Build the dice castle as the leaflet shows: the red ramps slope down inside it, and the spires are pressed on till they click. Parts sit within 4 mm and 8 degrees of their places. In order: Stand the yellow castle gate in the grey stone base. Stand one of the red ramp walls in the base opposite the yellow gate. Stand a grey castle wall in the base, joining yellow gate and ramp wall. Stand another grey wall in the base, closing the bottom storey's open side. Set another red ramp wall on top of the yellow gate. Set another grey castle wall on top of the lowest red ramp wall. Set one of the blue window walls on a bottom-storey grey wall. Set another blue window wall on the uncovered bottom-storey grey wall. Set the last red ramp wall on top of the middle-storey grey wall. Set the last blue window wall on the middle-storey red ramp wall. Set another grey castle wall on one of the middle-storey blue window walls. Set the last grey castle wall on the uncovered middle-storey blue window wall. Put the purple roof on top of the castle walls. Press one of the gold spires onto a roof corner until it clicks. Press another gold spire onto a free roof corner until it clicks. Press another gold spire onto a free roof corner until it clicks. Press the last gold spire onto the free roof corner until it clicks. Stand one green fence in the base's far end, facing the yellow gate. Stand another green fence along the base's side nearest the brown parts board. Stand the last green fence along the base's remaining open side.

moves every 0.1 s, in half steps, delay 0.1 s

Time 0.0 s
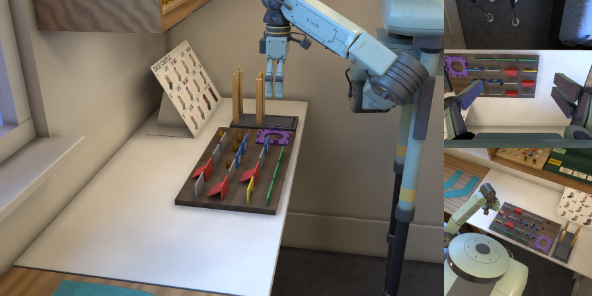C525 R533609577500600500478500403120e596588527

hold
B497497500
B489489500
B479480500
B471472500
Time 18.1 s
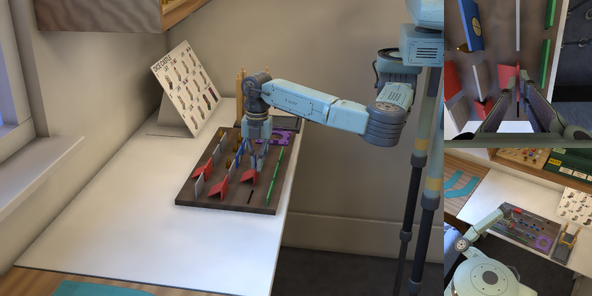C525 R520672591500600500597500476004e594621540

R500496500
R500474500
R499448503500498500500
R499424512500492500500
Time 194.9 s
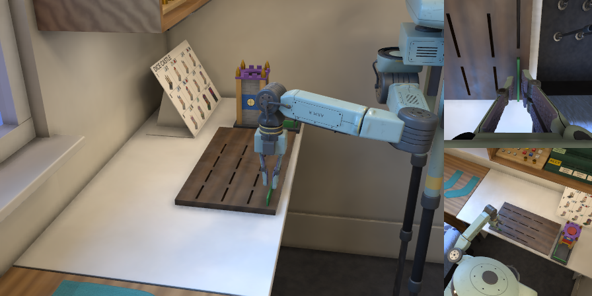C525 R528673567500600500597500476014e612623535

hold
hold
R498508501
R498518501
R500524500
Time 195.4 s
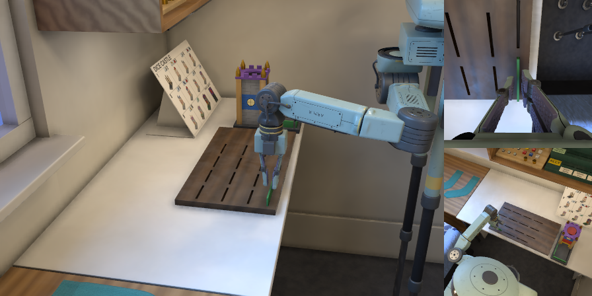C525 R528673567500600500597500476014e612623535

R500522500
R500514500
hold
hold
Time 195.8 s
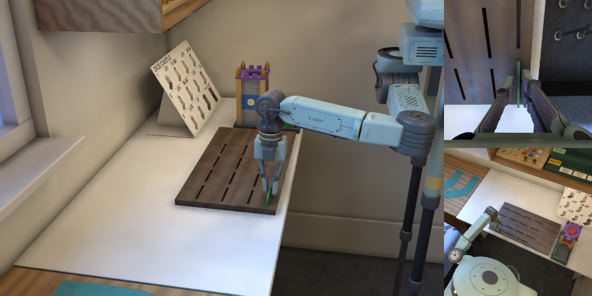C525 R528678567500600500597500476014e612625535

R500498500501500502486
hold
R500500500500500500500
hold
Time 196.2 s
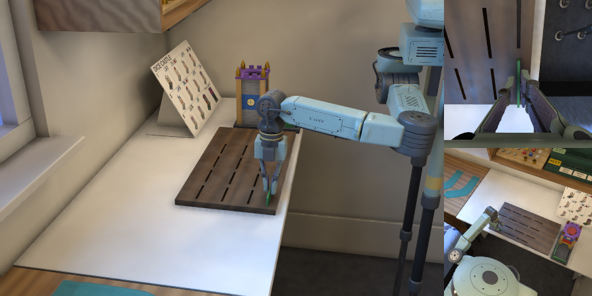C525 R528678567500600500597500476006e612626535

hold
hold
hold
hold
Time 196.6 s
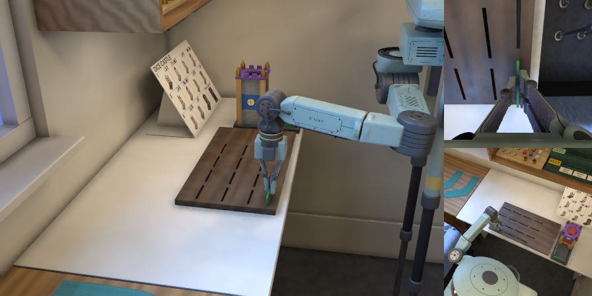C525 R528678567500600500597500476004e612626535

R500496500
R500476500
R500452504500502500500
R504438521500506500500
